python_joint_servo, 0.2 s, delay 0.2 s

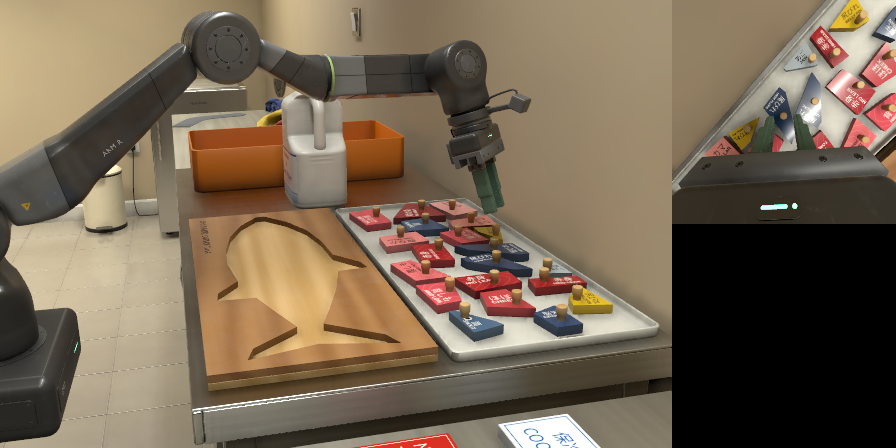R joints -10 66 26 -14 77 53, 844 22 96, 23 -20 -95, -66 -75 0, 27. Torso joints 450. Base. Camera 372 -1033 417, 19 94 -30, 98 -20 -2
arm.servo_j([-0.178, 1.145, 0.452, -0.251, 1.352, 0.928])
arm.gripper.move(0.027)
torso.move(0.450)
base.move(0.000, 0.000, 0.000)

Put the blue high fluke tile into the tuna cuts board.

arm.servo_j([-0.180, 1.189, 0.449, -0.263, 1.329, 1.001])
